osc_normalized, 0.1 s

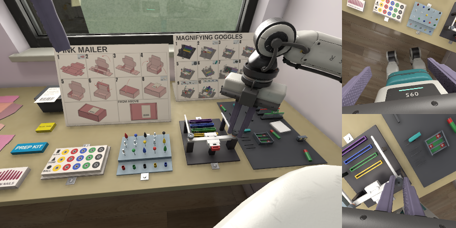R 297 -384 81, 0 0 -100, -93 -38 0, 18. L 304 27 386, 0 0 -100, 0 -100 0, 128. Base. Head -33 40. Camera 141 -47 413, 64 -42 -64, -55 -84 0

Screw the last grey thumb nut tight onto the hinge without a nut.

[0.000, 0.000, 0.000, -0.004, -0.001, -0.349, 1.00, 0.000, 0.000, 0.000, 0.000, 0.000, 0.000, -1.00, 0.000, 0.000, 0.000, 0.000, 0.000]
